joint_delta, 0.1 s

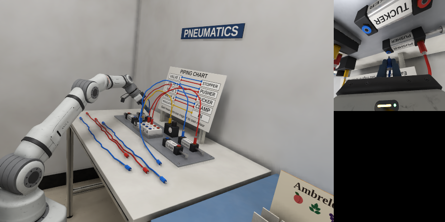R joints -6 48 45 -38 68 68, 840 -42 911, 40 -53 -75, 80 60 1, 13. Torso joints 253. Base. Camera -343 -658 1240, 90 37 -24, 40 -91 11

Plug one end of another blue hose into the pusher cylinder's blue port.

R500499515495489508487 B500500500
